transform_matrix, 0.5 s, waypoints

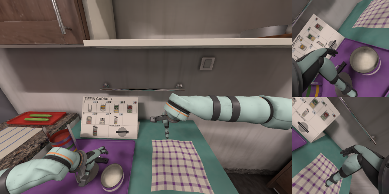R 526 -71 245, 0 0 -100, 100 0 0, 81, tips 13 -10 103, 18 89 104, 3 90 105. L 418 232 111, -1 -1 -100, -98 21 1, 81, tips 12 25 95, 18 -103 96, 3 -103 97. Base. Camera 170 5 577, 90 4 -43, 4 -100 -1
right matrix: 0.000 1.000 -0.002 0.526 1.000 0.000 -0.002 -0.071 -0.002 -0.002 -1.000 0.245; gripper: 0.081; thumb: 0.013 -0.010 0.103; index: 0.018 0.089 0.104; middle: 0.003 0.090 0.105
left matrix: -0.212 -0.977 -0.008 0.418 -0.977 0.212 -0.005 0.232 0.007 0.007 -1.000 0.111; gripper: 0.081; thumb: 0.012 0.025 0.095; index: 0.018 -0.103 0.096; middle: 0.003 -0.103 0.097
base: 0.000 0.000 0.000

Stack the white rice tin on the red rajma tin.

right matrix: 0.000 1.000 -0.001 0.526 1.000 0.000 -0.002 -0.072 -0.002 -0.001 -1.000 0.245
left matrix: -0.275 -0.961 -0.004 0.416 -0.961 0.275 -0.009 0.176 0.010 0.002 -1.000 0.094; thumb: 0.012 0.024 0.095; index: 0.018 -0.102 0.096; middle: 0.003 -0.104 0.097
